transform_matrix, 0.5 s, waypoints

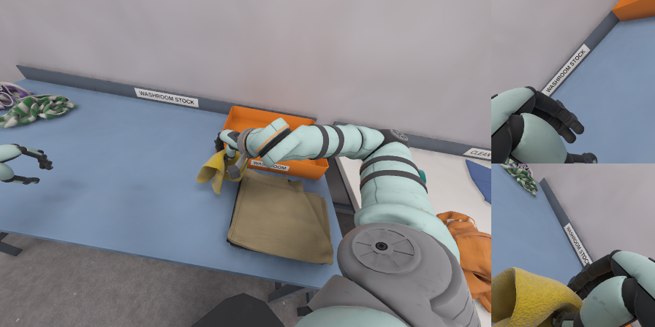R 474 -219 974, 30 2 -95, 95 7 30, 18, tips 13 27 104, 18 56 105, 4 58 106. L 638 182 944, 20 -17 -97, -73 63 -26, 23, tips 13 -21 104, 18 -57 105, 3 -56 105. Base. Head -34 35. Camera 178 -50 1293, 53 -46 -71, -55 -83 12
right matrix: -0.070 0.951 0.301 0.474 0.998 0.067 0.020 -0.219 -0.001 0.301 -0.954 0.974; gripper: 0.018; thumb: 0.013 0.027 0.104; index: 0.018 0.056 0.105; middle: 0.004 0.058 0.106
left matrix: -0.652 -0.731 0.200 0.638 -0.758 0.630 -0.169 0.182 -0.002 -0.262 -0.965 0.944; gripper: 0.023; thumb: 0.013 -0.021 0.104; index: 0.018 -0.057 0.105; middle: 0.003 -0.056 0.105
base: 0.000 0.000 0.000
head: -0.599 0.618

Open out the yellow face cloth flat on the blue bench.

right matrix: -0.164 0.954 0.253 0.459 0.986 0.158 0.044 -0.270 0.002 0.257 -0.966 1.002; gripper: 0.016; thumb: 0.012 0.028 0.104; middle: 0.004 0.058 0.105
left matrix: -0.652 -0.731 0.200 0.638 -0.758 0.630 -0.170 0.182 -0.002 -0.262 -0.965 0.944; thumb: 0.012 -0.021 0.104; middle: 0.003 -0.057 0.105
head: -0.598 0.619
